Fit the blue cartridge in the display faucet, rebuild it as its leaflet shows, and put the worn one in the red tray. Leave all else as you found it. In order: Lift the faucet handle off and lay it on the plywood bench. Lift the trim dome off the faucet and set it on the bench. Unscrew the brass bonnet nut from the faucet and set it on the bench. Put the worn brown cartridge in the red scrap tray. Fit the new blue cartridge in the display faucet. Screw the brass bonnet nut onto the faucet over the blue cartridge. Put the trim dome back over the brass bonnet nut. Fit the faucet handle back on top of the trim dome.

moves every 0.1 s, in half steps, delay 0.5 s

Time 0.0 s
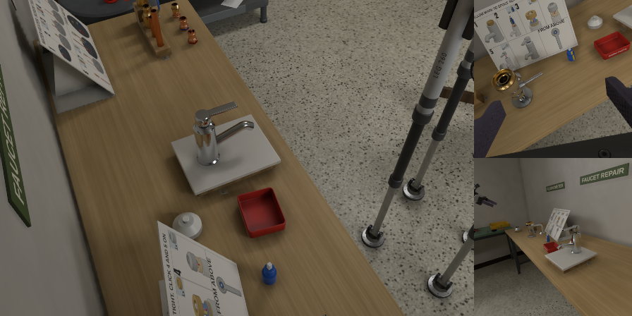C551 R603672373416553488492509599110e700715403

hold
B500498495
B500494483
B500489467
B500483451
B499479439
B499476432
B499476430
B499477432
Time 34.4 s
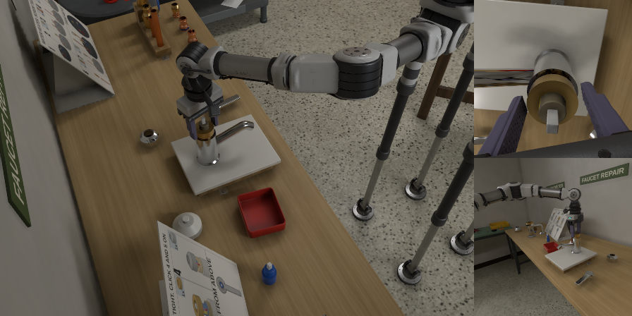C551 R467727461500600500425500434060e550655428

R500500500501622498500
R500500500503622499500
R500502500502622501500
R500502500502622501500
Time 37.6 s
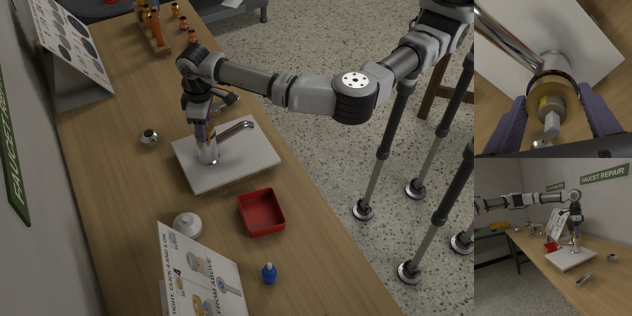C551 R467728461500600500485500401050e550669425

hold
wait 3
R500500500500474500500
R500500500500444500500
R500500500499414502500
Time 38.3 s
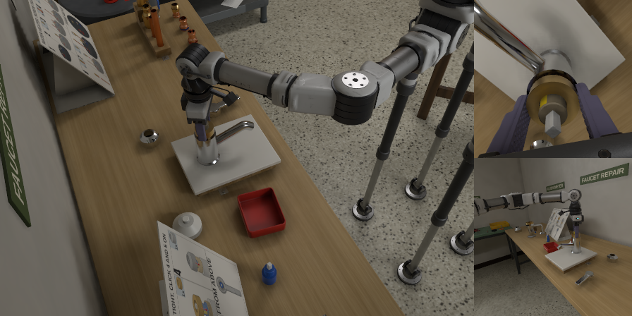C551 R467728461500600500486500401049e550669425

R500500500499394502500
R500500500499382502500
R500500500497378501500
R500498500497378501500
R500498500497378501500
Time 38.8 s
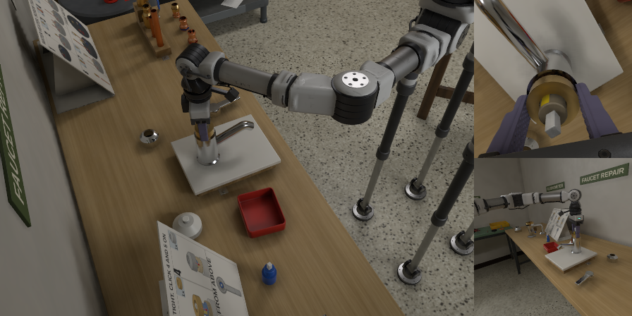C551 R467728461500600500511500401049e550668425

R500498500497378501500e500498500
R500498500497376501500
R500498500498376499500
R500498500498378499500
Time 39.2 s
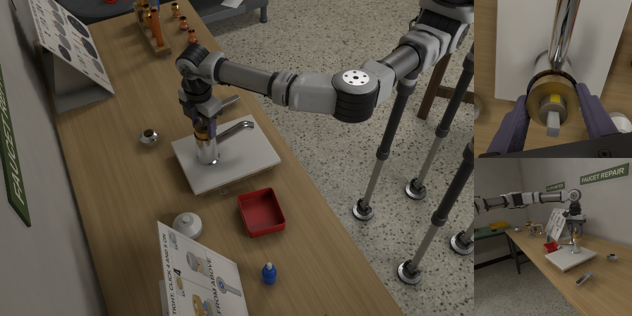C551 R467728461500600501580500440049e550667425

R500498500498378499500
R500498500498378499500
R500496500498376499500
R500496500498376499500
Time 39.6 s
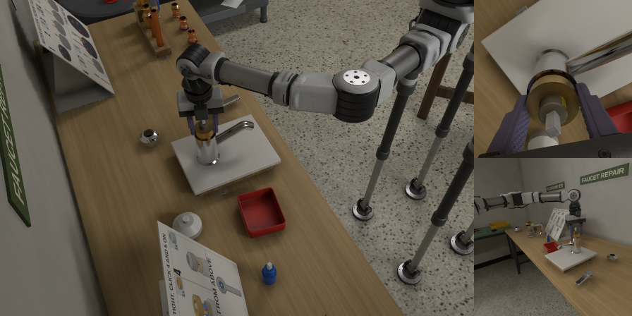C551 R467728461500600501598500521049e550667425

R500496500498378499500
R500496500498378499500
R500496500498378499500
R500496500498376499500
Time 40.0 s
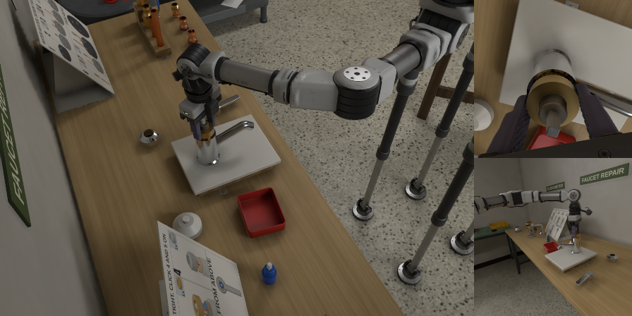C551 R467727461499600501549500587049e550665425

R500496500498376499500
R500496500498378499500
R501494498499378497500
R501494498499378497500
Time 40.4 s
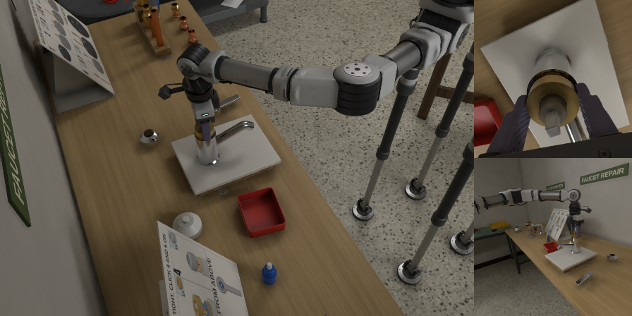C551 R467727461499600501466499594049e551663425

R501494498498378499500
R501494498498384499500
R501494498498402499500
R501494498498424499500
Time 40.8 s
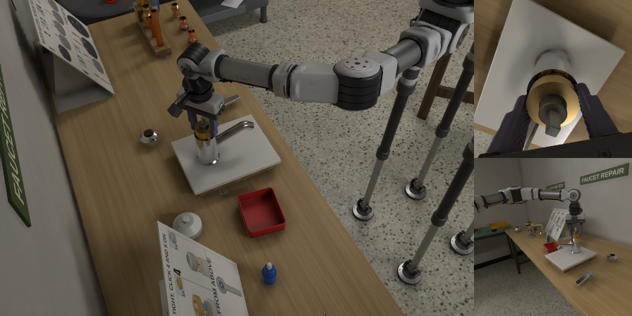C551 R467727461499600501403499526049e550659426

R501494498499456497500
hold
hold
hold
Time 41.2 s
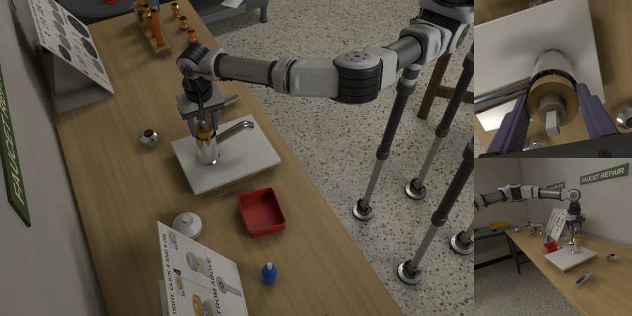C551 R467727461499600500410500456049e550657427

R501494498499500497511
hold
hold
hold
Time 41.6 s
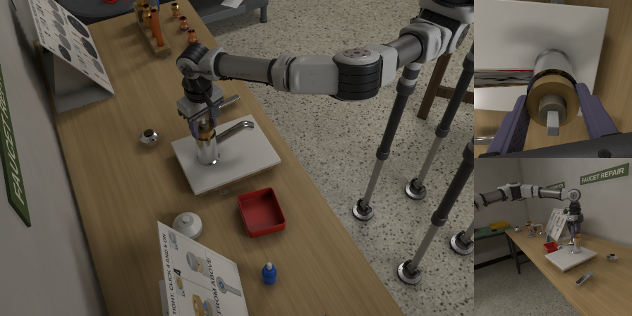C551 R467727461499600500425500434049e550655428

R499502502500514500500
R499502502500540500500
R502502501500572500500
R502502501501598498500
R500502500501612498500
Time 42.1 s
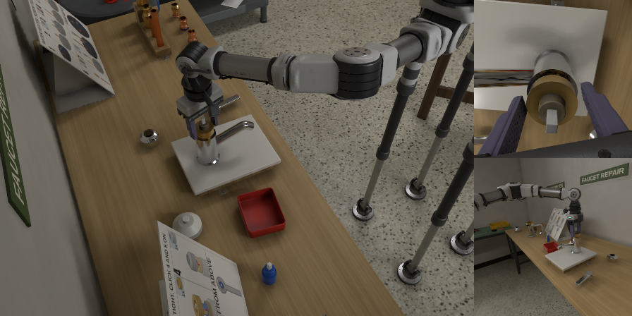C551 R467726461500600500425500434060e550655428

R500500500501620498500
R500500500502622501500
R500500500502622501500
R500502500500622500500
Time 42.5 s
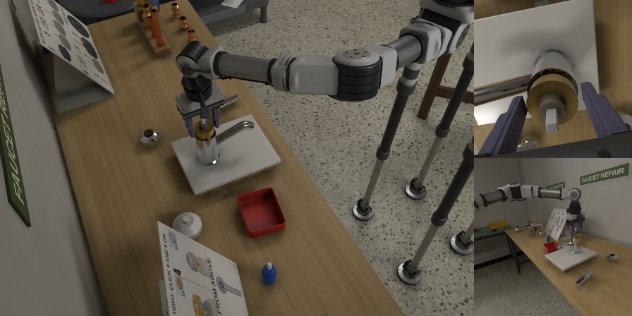C551 R467727461500600500407500463060e550656428

R500502500501622498500
R500500500501622498500
R500500500500622500500
R500500500500624500500
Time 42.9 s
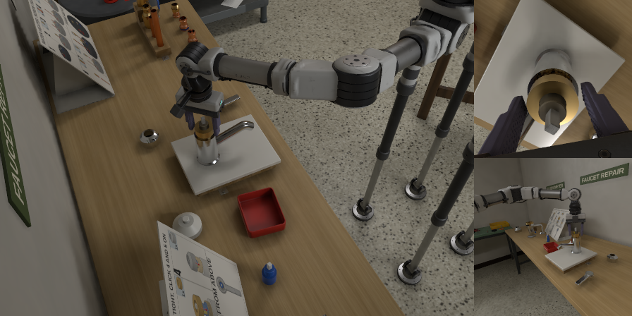C551 R467727461500600500410500544060e550659427

R500502500501624498500
R500500500501622498500
R500500500502622501500
R500500500502622501500
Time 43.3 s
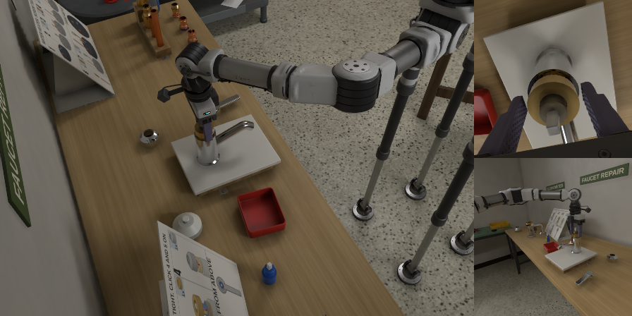C551 R467727461500600500474500596060e550661426

R500502500501622498500
R500502500501622498500
R500500500501624498500
R500500500500624500500
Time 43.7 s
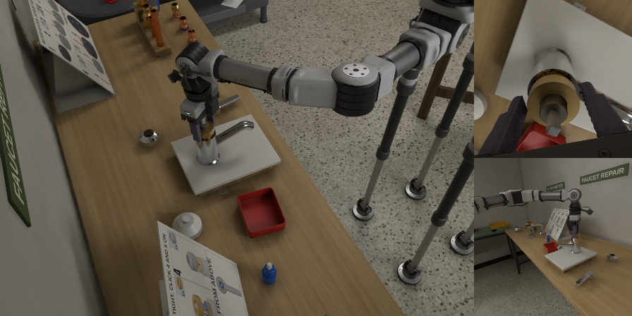C551 R467727461500600500556500583060e550663426

R500500500500622500500
R500502500501622498500
R500500500501622498500
R500500500503622499500
